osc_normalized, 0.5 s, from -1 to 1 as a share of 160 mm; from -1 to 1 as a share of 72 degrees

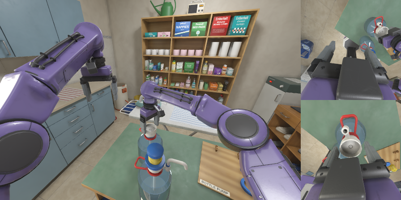R 603 -69 248, 0 0 -100, 58 -81 0, 82. L 574 133 449, 0 0 -100, 0 -100 0, 94. Base. Camera 141 -11 639, 89 -11 -44, -12 -99 0

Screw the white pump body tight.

[-0.005, 0.000, 0.000, 0.001, 0.002, 0.763, -0.74, 0.000, 0.000, 0.000, 0.000, 0.000, 0.000, -1.00, 0.000, 0.000, 0.000]
